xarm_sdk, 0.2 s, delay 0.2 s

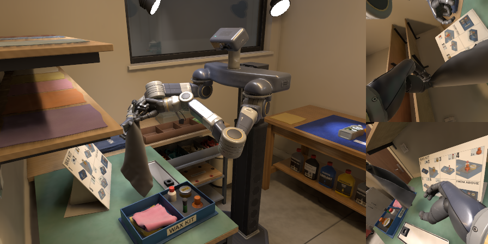R 517 -264 1016, -6 90 -42, 100 6 0, 40, tips 15 19 124, 24 74 125, 6 74 125, -10 40 66, -22 39 59. L 565 -37 1192, 95 10 -30, -13 99 -10, 0, tips 16 -40 126, 24 -52 126, 7 -49 127, -10 -43 56, -22 -41 51. Base. Camera 955 988 1576, -49 -80 -35, -85 53 -3
right.set_servo_cartesian([516.5, -263.8, 1015.8, -179.4, -65.1, 93.0])
right.set_gripper_position(355)
right.move_thumb(15.2, 19.2, 124.2)
right.move_index(23.6, 74.4, 125.3)
right.move_middle(6.4, 74.2, 125.0)
right.move_ring(-9.9, 40.4, 65.8)
right.move_little(-21.7, 38.6, 59.4)
left.set_servo_cartesian([565.2, -36.8, 1191.7, -161.4, 71.3, -154.6])
left.set_gripper_position(0)
left.move_thumb(16.0, -40.1, 125.6)
left.move_index(23.6, -51.9, 126.1)
left.move_middle(6.8, -48.9, 126.6)
left.move_ring(-9.6, -42.7, 55.9)
left.move_little(-21.8, -41.5, 50.7)
base.move(0.0, 0.0, 0.0)

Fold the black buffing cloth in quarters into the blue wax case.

right.set_servo_cartesian([516.5, -263.7, 1015.8, -179.4, -65.1, 93.0])
right.set_gripper_position(353)
right.move_thumb(15.0, 19.9, 124.4)
right.move_index(23.7, 75.0, 125.4)
right.move_middle(6.4, 74.9, 125.2)
right.move_ring(-9.9, 39.7, 65.8)
right.move_little(-21.5, 38.6, 59.4)
left.set_servo_cartesian([567.9, -37.6, 1186.5, -151.3, 68.7, -151.6])
left.move_thumb(16.5, -58.8, 118.8)
left.move_index(21.3, -43.0, 122.7)
left.move_middle(5.2, -39.0, 121.2)
left.move_ring(-9.7, -42.9, 55.9)
left.move_little(-21.5, -41.5, 50.6)
base.move(0.0, 0.1, 0.0)
